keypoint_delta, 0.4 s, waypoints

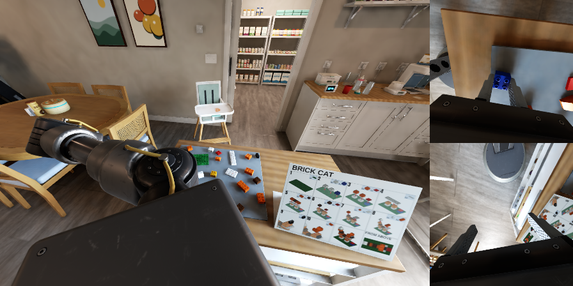R 340 321 -83, 0 100 0, -39 0 92, 110. L -252 663 386, 0 100 0, 29 0 96, 31. Base. Head 67 39. Camera 690, 0 63 78, 100 0 0

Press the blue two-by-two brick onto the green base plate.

R500500500 L504484506491500472509500529 B500500500
